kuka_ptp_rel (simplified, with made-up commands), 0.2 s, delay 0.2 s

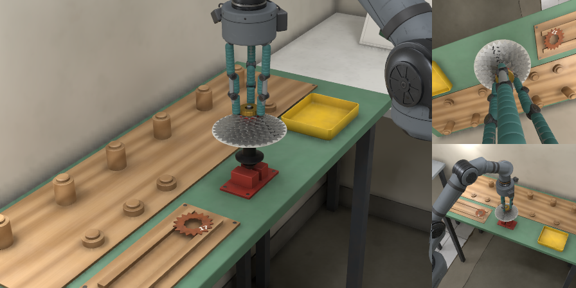R joints -3 28 45 78 -18 66 112, 620 -177 170, 0 0 -100, -42 91 0, 39. Torso joints 865. Base. Camera -37 899 775, 50 -72 -48, -83 -55 -3

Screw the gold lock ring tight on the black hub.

PTP_REL {A1 0.26, A2 -0.28, A3 0.20, A4 -0.40, A5 -0.03, A6 0.54, A7 0.33}
GRIP(34.0)
